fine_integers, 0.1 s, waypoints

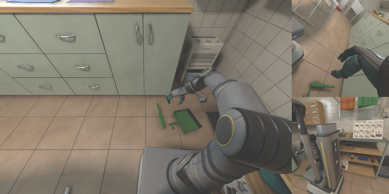R 382 41 568, 0 0 -100, 10 99 0, 40, tips 13 13 104, 17 65 105, 4 66 105. Base. Camera 16 166 1045, 63 6 -77, 9 -100 0
38198,4062,56799,-1616,-31365,-39,3974,1262,1320,10410,1730,6538,10550,355,6571,10509,0,0,0

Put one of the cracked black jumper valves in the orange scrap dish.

38198,4062,54199,-1696,-31394,-74,3988,1231,1297,10425,1733,6540,10507,357,6548,10468,12,12,9
